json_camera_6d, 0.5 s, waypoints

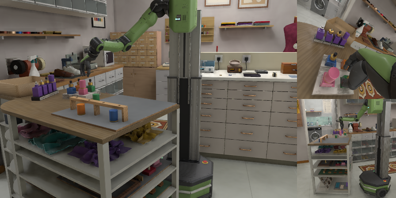R -402 -157 1629, -2 97 24, -75 -17 64, 29, tips 16 28 123, 23 72 125, 6 72 124, -10 40 65. Base. Camera 1260, -2 -97 -24
{"arm": {"position": [-0.402, -0.157, 1.629], "rotation": [-0.662, 0.172, -0.729, -0.749, -0.171, 0.640], "gripper": 0.029, "thumb": [0.016, 0.028, 0.123], "index": [0.023, 0.072, 0.125], "middle": [0.006, 0.072, 0.124], "ring": [-0.010, 0.040, 0.065]}, "base": [0.000, 0.000, 0.000]}

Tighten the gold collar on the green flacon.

{"arm": {"position": [-0.380, -0.166, 1.647], "rotation": [-0.788, 0.123, -0.603, -0.614, -0.231, 0.755], "gripper": 0.042, "thumb": [0.015, 0.018, 0.125], "index": [0.023, 0.074, 0.125], "middle": [0.006, 0.076, 0.125], "ring": [-0.010, 0.040, 0.066]}, "base": [0.000, 0.000, 0.000]}
